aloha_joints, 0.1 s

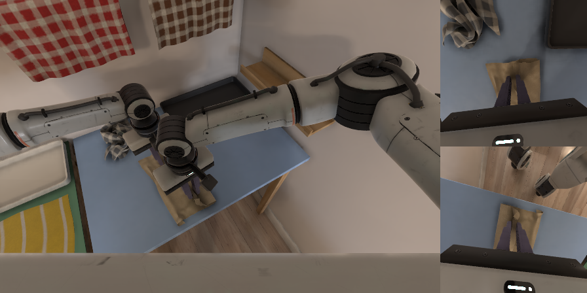R joints 82 -3 -109 89 82 -72 59, 347 79 38, -1 0 -100, -59 81 0, 14. L joints 66 38 -87 94 68 -80 -85, 466 188 20, 3 3 -100, 61 -79 0, 14. Torso joints 376. Base. Head 0 56. Camera 141 0 573, 56 0 -83, 0 -100 0
[1.150, 0.670, -1.513, 1.648, 1.185, -1.403, -1.484, 0.11, 1.434, -0.055, -1.895, 1.560, 1.439, -1.258, 1.026, 0.11, 0.376, 0.000, 0.000, 0.000, 0.000, 0.976]

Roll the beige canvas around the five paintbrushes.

[1.152, 0.671, -1.511, 1.650, 1.187, -1.406, -1.483, 0.11, 1.433, -0.060, -1.894, 1.557, 1.439, -1.259, 1.027, 0.11, 0.376, 0.000, 0.000, 0.000, 0.000, 0.976]
